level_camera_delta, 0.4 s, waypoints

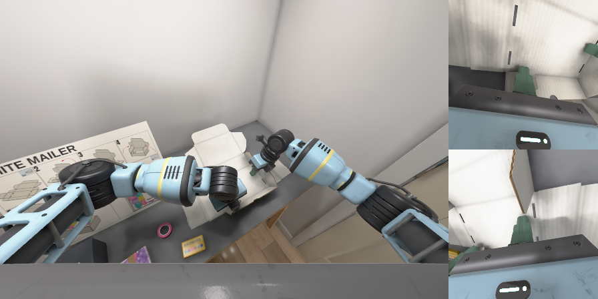R 127 551 373, -32 95 2, 82 26 52, 0. L 25 535 236, 13 97 20, 86 -21 46, 0. Base. Head 0 47. Camera 567, 0 73 68, 100 0 0

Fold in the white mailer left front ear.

R499508498499500500500 L466459512506500503500 B500500500
